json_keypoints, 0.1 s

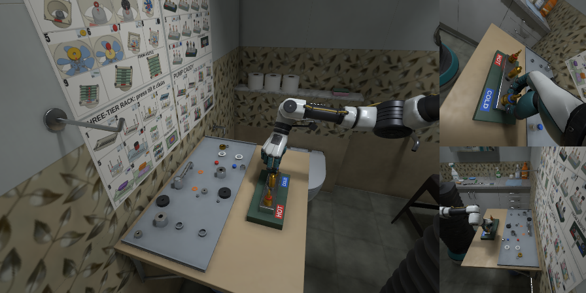R 446 -441 87, 0 -1 -100, 50 87 -1, 22, tips 14 27 125, 24 64 125, 6 64 125, -10 40 66, -21 39 59. Base. Camera 582 246 638, 9 -83 -55, -100 -9 -3
{"arm": {"points": [445.7, -440.7, 207.1, 435.1, -459.4, 87.2, 456.0, -423.3, 87.0], "thumb": [14.2, 27.3, 124.6], "index": [23.7, 64.4, 125.3], "middle": [6.5, 63.9, 125.0], "ring": [-10.0, 39.9, 65.8], "little": [-21.4, 38.8, 59.2]}, "base": [0.0, 0.0, 0.000]}

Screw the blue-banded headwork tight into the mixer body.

{"arm": {"points": [444.7, -441.3, 207.1, 435.0, -449.5, 87.2, 453.6, -433.9, 87.1], "thumb": [17.2, 45.4, 119.6], "index": [22.6, 56.6, 122.7], "middle": [5.5, 55.9, 122.0], "ring": [-10.0, 39.9, 63.0], "little": [-20.6, 38.7, 56.4]}, "base": [0.2, 0.1, 0.000]}
